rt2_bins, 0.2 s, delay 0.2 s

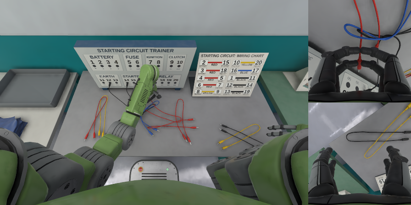R 252 -645 979, 6 -3 -100, 49 87 0, 126, tips 18 -74 147, 18 74 147, -18 74 147, -18 -74 147. L 534 34 897, 6 5 -100, -69 72 -1, 0, tips 18 8 130, 18 -6 129, -18 -10 130, -18 11 130. Base. Head 0 60. Camera 99 -2 1597, 50 0 -87, 0 -100 0

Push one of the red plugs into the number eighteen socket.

0 128 128 128 128 128 128 0 128 128 128 128 128 128 128 128 128 128 128 128 125 100 135 128 127 78 255 128 127 128 128 129 127 128 129 127 128 126 127 128 128 128 128 128
